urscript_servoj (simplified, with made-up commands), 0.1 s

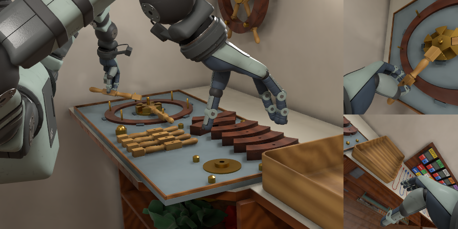R joints 170 65 45 95 83 -19 -68, 442 -409 241, 0 1 -100, 100 7 0, 81, tips 13 -10 103, 18 89 104, 3 90 105, -11 90 102. L joints 147 7 -72 114 -22 -29 17, 259 553 89, -26 -27 -93, -28 -89 35, 13, tips 13 -26 104, 20 -52 105, 5 -51 105, -8 -35 47. Torso joints 628. Base. Camera 267 -1051 438, 11 96 -27, 99 -14 -7
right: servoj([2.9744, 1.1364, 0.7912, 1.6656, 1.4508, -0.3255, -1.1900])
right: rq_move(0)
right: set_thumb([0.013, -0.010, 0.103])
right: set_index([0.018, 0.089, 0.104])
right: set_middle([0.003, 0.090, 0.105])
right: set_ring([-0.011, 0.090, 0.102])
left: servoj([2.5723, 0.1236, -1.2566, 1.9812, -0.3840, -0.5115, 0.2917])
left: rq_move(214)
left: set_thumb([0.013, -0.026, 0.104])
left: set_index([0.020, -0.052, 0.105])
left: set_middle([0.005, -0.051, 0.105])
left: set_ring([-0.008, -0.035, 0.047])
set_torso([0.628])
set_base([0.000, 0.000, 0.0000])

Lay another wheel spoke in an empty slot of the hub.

right: servoj([2.9755, 1.1371, 0.7912, 1.6662, 1.4519, -0.3253, -1.1902])
left: servoj([2.5625, 0.1336, -1.2491, 1.9884, -0.3800, -0.4866, 0.2921])
left: rq_move(253)
left: set_thumb([0.015, -0.042, 0.099])
left: set_index([0.019, -0.044, 0.103])
left: set_middle([0.005, -0.043, 0.102])
set_base([0.000, 0.000, 0.0002])
